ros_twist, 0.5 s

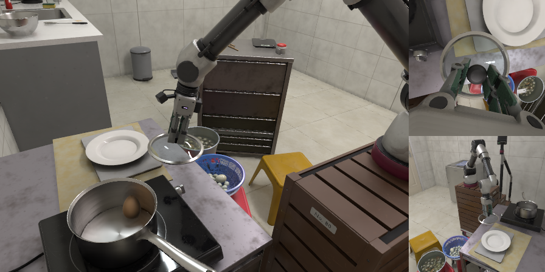R 694 413 129, 12 19 -98, 90 -43 3, 38. Camera 8 711 597, 73 -42 -54, -49 -87 3

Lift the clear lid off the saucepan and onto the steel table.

twist: {linear: {x: -0.002, y: -0.001, z: -0.101}, angular: {x: 0.00, y: 0.00, z: 0.00}}
gripper: {position: 0.025}
